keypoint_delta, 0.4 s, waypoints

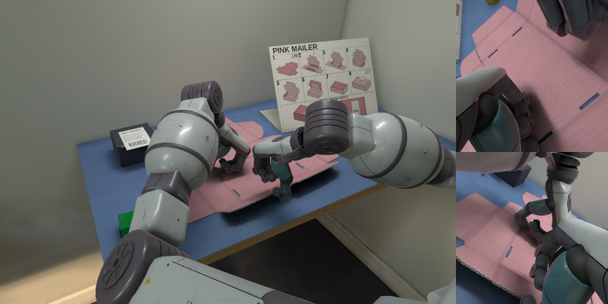R 99 495 613, -3 100 4, -54 -5 84, 0, tips 24 21 135, 29 40 104, 8 42 103. L -8 550 729, -25 97 -8, -87 -26 -41, 0, tips 21 -26 130, 29 -40 104, 9 -44 104. Base. Camera 541, 0 54 84, 100 0 0

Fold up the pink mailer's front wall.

R490487518501499499501499499t499504498i500500500m500500499 L499520500497498494505501497t503501504i500499500m500499501 B500500500
